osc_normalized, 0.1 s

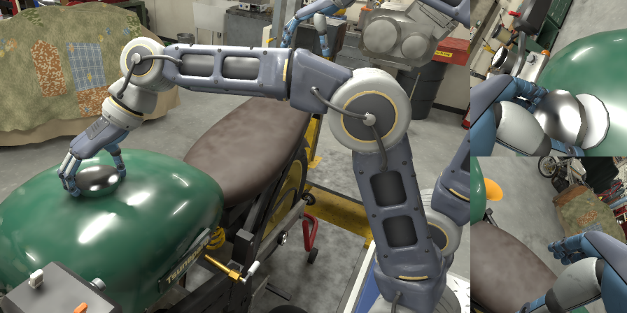R 571 -171 1540, 0 0 -100, 100 0 0, 81, tips 13 -10 103, 18 89 104, 3 90 105, -11 90 102. L 737 291 1384, 1 0 -100, -46 -89 -1, 69, tips 13 0 105, 18 -83 106, 3 -81 105, -10 -78 102. Camera 299 583 1755, 42 -72 -55, -85 -53 5

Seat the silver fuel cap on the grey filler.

[0.000, 0.000, 0.000, 0.000, 0.000, 0.000, -1.00, 0.000, 0.000, 0.000, 0.000, 0.000, 0.000, 0.000, 0.000, 0.000, 0.000, 0.000, 0.000, 0.000, 0.000, 0.037, 0.000, 0.001, 0.028, -0.36, 0.000, 0.000, 0.000, 0.000, 0.000, 0.000, 0.000, 0.000, 0.000, 0.000, 0.000, 0.000]
